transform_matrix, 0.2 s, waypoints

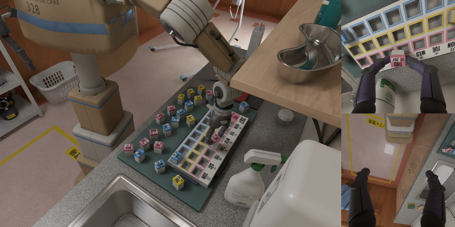R 284 -12 1274, 0 0 -100, 0 100 0, 126, tips 0 -74 146, 0 74 147. L 130 639 1004, 0 -1 -100, -86 50 0, 27, tips 0 22 146, 0 -22 147. Base. Camera 671 660 1640, -67 -25 -70, -35 94 1
right matrix: -1.000 0.000 -0.002 0.284 0.000 1.000 -0.002 -0.012 0.002 -0.002 -1.000 1.274; gripper: 0.126; thumb: 0.000 -0.074 0.146; index: 0.000 0.074 0.147
left matrix: -0.503 -0.864 -0.003 0.130 -0.864 0.503 -0.006 0.639 0.006 -0.001 -1.000 1.004; gripper: 0.027; thumb: 0.000 0.022 0.146; index: 0.000 -0.022 0.147
base: 0.000 0.000 0.000

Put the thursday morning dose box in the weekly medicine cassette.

right matrix: -1.000 0.000 -0.001 0.284 0.000 1.000 -0.003 -0.012 0.001 -0.003 -1.000 1.274
left matrix: -0.279 -0.960 -0.002 0.113 -0.960 0.279 -0.007 0.642 0.007 0.000 -1.000 0.999; gripper: 0.012; thumb: 0.000 0.013 0.143; index: 0.000 -0.009 0.143
